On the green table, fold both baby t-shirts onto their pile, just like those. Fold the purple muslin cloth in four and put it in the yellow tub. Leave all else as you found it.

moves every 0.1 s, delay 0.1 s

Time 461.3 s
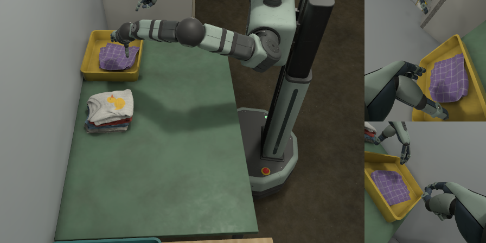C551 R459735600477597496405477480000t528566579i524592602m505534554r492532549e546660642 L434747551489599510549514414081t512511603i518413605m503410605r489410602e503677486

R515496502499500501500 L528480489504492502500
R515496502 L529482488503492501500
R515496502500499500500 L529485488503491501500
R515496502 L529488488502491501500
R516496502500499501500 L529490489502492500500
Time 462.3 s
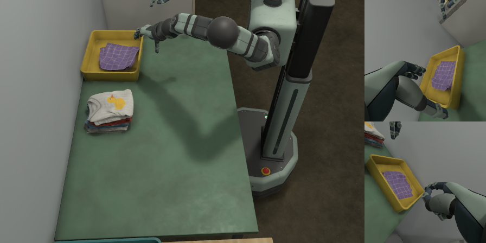C551 R475731602476597495406475478000t528566579i524592602m505534554r492532549e560658649 L463733539480597515572525435081t512510603i518412605m503410605r489410602e526661464

R518498501500499501500 L531495487502492500500e520496486
R517498501e511505510 L528496488501493500500e517498487
R514498501500499500500e509508512 L524497489501494500500e513500488
R511498501e506508511 L519499492501496500500e508502490
R508499501e504506508 L514499494500497500500e505503492
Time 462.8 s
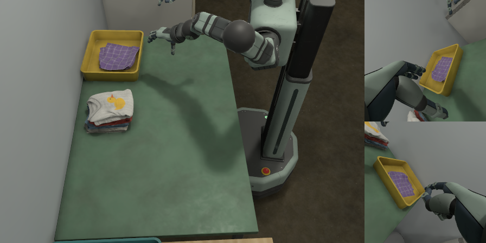C551 R484730603475597494406474477000t528566579i524592602m505534554r492532549e567661655 L479730533478596515580527446081t512510603i518412605m503410605r489410602e537659456

R504499500
L503499499
hold
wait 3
L500500500
hold
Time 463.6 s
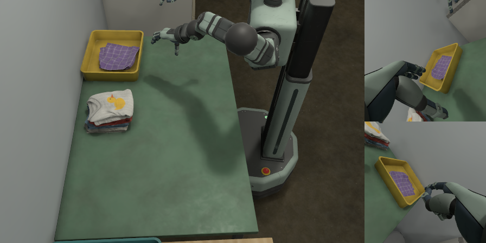C551 R485730603475597494406475477000t528566579i524592602m505534554r492532549e568662656 L480730532478597514581526447081t512510603i518412605m503410605r489410602e538659455

hold
L501499500
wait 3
Rt500497504m500500501
Rt498482517i498499501m500497512r500498507
Rt493460526i496498502m499513539r499501530
Rt490439523i494495503m499537549r498525550
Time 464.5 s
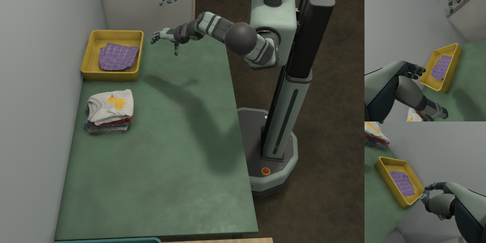C551 R485730603475597494406475477000t527558588i523592602m505531560r492530553e568662656 L480730532478597514581526447081t512510603i518412605m503410605r489410602e537659455

Rt488442511i495497502m499555538r498557545
Rt490457499m499546516r499552526
Ri499500500
Rm500511499r500515498
Rr499509498
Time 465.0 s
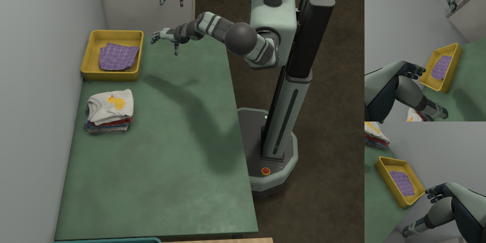C551 R485730603475597494406475477081t513491604i517588604m503587606r490583604e568662656 L480730532478597514581526447081t512510603i518412605m503410605r489410602e537659455

hold
hold
Rr500501500
hold
hold
